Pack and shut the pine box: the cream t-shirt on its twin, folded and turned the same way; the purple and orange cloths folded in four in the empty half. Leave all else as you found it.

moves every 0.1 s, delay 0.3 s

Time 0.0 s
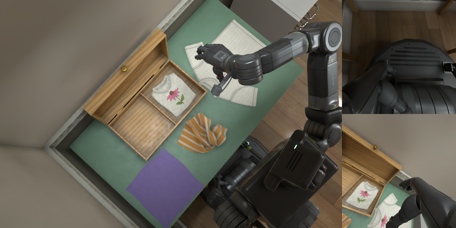C580 R534742333500600500432500574096t515488623i521606624m504606625r487607622l472604602e618716351 L579942227573567514567435464096t515512623i521394624m504394625r487393622l472395602e574828172

hold
B499497501
B495490502
B490480504
B485470506
B481461508
R503499501 B477452510
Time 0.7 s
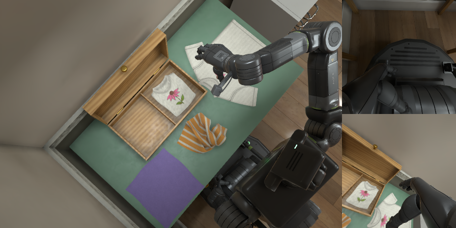C580 R536743334501600500432500573096t515488623i521606624m504606625r487607622l472604602e621716352 L582942227573567514567434465096t515512623i521394624m504394625r487393622l472395602e578828173

L501499500 B475446511
B473441512
B471437513
B470437513
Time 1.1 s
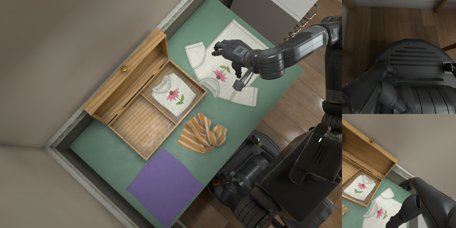C580 R555742338500600500430500571096t515488623i521606624m504606625r487607622l472604602e638717359 L603942233573567516568435467096t515512623i521394624m504394625r487393622l472395602e600828178

B470437513
B471439513
B473442512
B476448511
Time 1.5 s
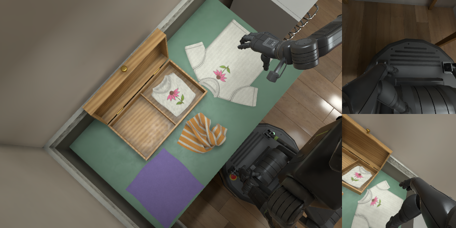C580 R579742345500600500427500569096t515488623i521606624m504606625r487607622l472604602e661716369 L630942242572567519569435469096t515512623i521394624m504394625r487393622l472395602e630828187

B479455509
B482463508
B486471506
B491482504
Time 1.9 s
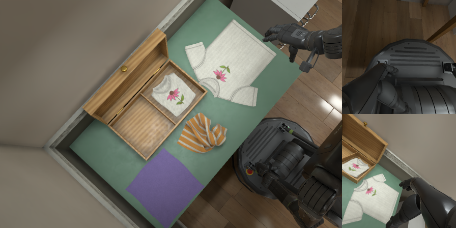C580 R599742353500600500425500566096t515488623i521606624m504606625r487607622l472604602e680716378 L654942251571567521570435472096t515512623i521394624m504394625r487393622l472395602e654828195

B496492502
hold
hold
hold
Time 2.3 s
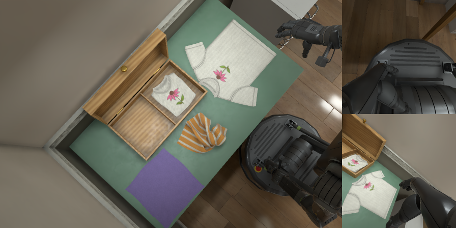C580 R607742355500600500424500565096t515488623i521606624m504606625r487607622l472604602e687716382 L663942254571567522571435472096t515512623i521394624m504394625r487393622l472395602e664828199

hold
hold
hold
hold
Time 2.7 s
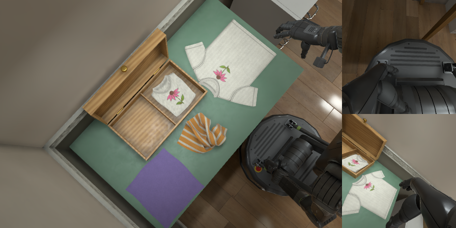C580 R605742355500600500424500565096t515488623i521606624m504606625r487607622l472604602e687716382 L662942254571567522570435472096t515512623i521394624m504394625r487393622l472395602e664828199

hold
Rt500505501i500495501m500495500r500495500l500497502 L493497489499503499500t500496501i500505501m500505500r500505500l500503502e488498488
R500500501t500510501i500490501m500489500r500490500l500492504 L486494479498505499500t500490501i500510501m500511500r500511500l500508504e479496478
R500501501t500511501i500488501m500488500r500488500l500491504 L480491471497507499500t500489501i500512501m500512500r500512500l500509504e476494474
R500502501t500513500i500488500m500488500r500488500l501492504 L481488472497508498500t500487500i500512500m500512500r500512500l501508504
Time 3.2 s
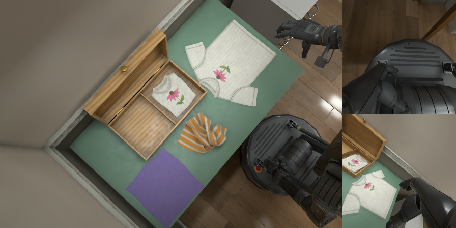C580 R606742355500600500424500565096t515488623i521605624m504606625r487606622l472604602e687716382 L662942254571567522570434472096t515512623i521394624m504394625r487393622l472396602e663828197

R500504502t500512500i500489500m500488500r500488500l501494503 L480486472497508497500t500488500i500512500m500512500r500512500l501506503
R500505503t500512500i500489500m500488500r500488500l500490502 L479484474496508496500t500488500i500511500m500512500r500512500l500509502
R500505504t500511500i500490500m500489500r500489500l500491501 L477480475496509496500t500489500i500510500m500511500r500511500l500509502
R501505504t500509500i500497500m500499500r500495500l500493500 L476477476496509495500t500491500i500504500m500501500r500505500l500508500
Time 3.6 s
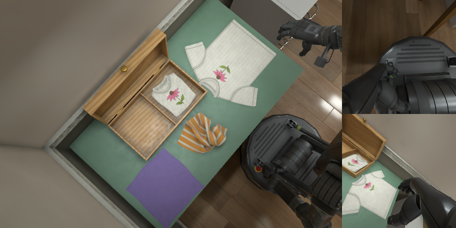C580 R606743355500600500424500565072t515503624i521590626m504591625r488591622l472594607e687717382 L655938242574566512566432468072t515497624i521410626m504409625r488409622l472406607e654825187

R501506505t500499500i500499500m500499500l500499500 L476474479497509495500t500501500m500501500l500498499
R501507505t500501500i500498500m500497500r500498500l500496500 L475470483497509494500t500499500i500502500m500503500r500502500l500499498
R501508506t501510498i500492499m500495499 L475466487497508493500t500490498i500507499m500505499l500503499
R502509506t500501500i500498500m500498500l500498500 L475463491496508493500t500499500i500502500m500502500l500500499
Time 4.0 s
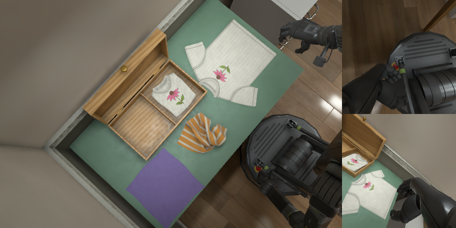C580 R606745356500600500424500565050t515516624i521580626m504581625r488580622l473583609e688718383 L647930231579562499558426465050t515484624i521421626m504419625r488420622l473418611e645820179

R502509506t500506500i500497500m500497500l500499500 L476460495496507493500t500494500i500503500m500503500l499502500
R502509506t499496500i500502500m500500501 L478459500497507492500t500504500i500498500m500500501
R502510506t500497500 L481458503497506492500t500502500
R502511506m500501500 L481455506498506492500i500498500m500499500
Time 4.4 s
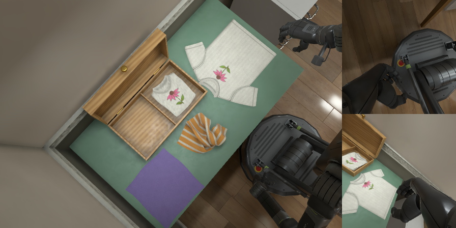C580 R607749358500600500424500565043t515519624i521576625m504578625r488578622l473580609e690721385 L637916226583555487547420462043t515481624i521424625m504422625r488422622l473418609e633815172

R502511507 L483454509498505493500
R503510507 L484454511498505493500
R503511508 L487454513498504493500
R503512508 L488453515499504493500
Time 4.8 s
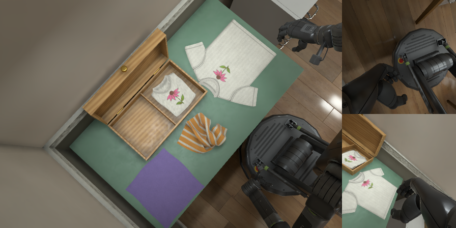C580 R607753360500600500424500565045t515516624i521577625m504577626r488578622l473580609e691723387 L629898227586545478535415461045t515483624i521423625m504423626r488422622l472420609e623810170

R503513508 L490452517499504493500
R503512507 L490451517500504494500
R503512508 L492451517500504495500
R503512508 L493450518501504495500
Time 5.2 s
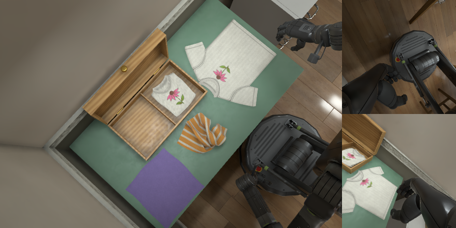C580 R608758363500600500424500565046t515516624i521577625m504577625r488578622l473580609e693726388 L624880231589537472525411461046t515483624i521423625m504423625r488422622l472420609e614806170

R503513508 L495451518501504495500
R503513508 L495450518501504496500e478494509
R503514508 L497449519502504497500e474490509
R503513508 L497449518503504497500e470485510
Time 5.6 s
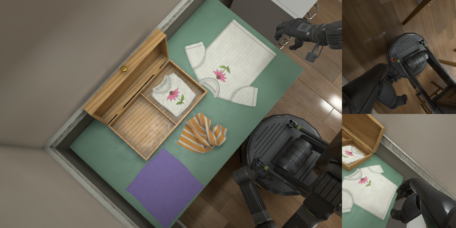C580 R609763366500600500424500565046t515516624i521577625m504577625r488578622l473580609e695729390 L620860238589532467517410459046t515483624i521423625m504423625r488422622l472420609e606804172

R504514508 L498448518503505498500e468482511
R503513508 L499447518504506499500e467480513
R503513508 L500448518505506501500e468480515
R504513508 L499448519506506503500e470483518
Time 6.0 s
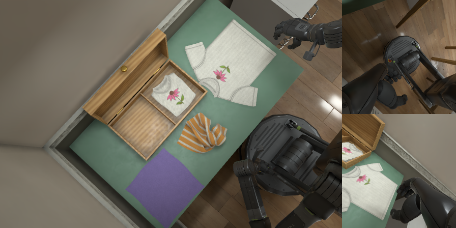C580 R610769369500600500424500565046t515516624i521577625m504577625r488578622l473580609e697733392 L619839245588529463511411456046t515483624i521423625m504423625r488422622l472420609e594798176

R504512508 L498449521507506506500e471486523
R503512507 L496451523509507509500e471488529
R503513507 L494457526510506511500e472490533
R503512507 L492464529510505513500e472487535
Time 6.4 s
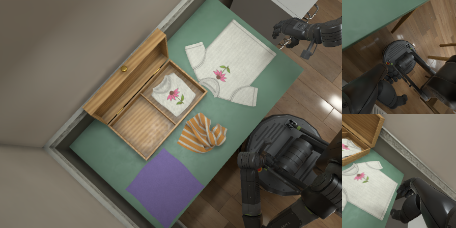C580 R611774372500600500424500565046t515516624i521577625m504577625r488578622l473580609e700736393 L618819252583535457510415449046t515483624i521423625m504423625r488422622l472420609e582791183

R504512507 L489471531509502514500e474484535
R504512507 L487476533509501515500e476481533
R504511506 L485480535510499514500e481483532
R503510506 L483483537510498514500e484483530
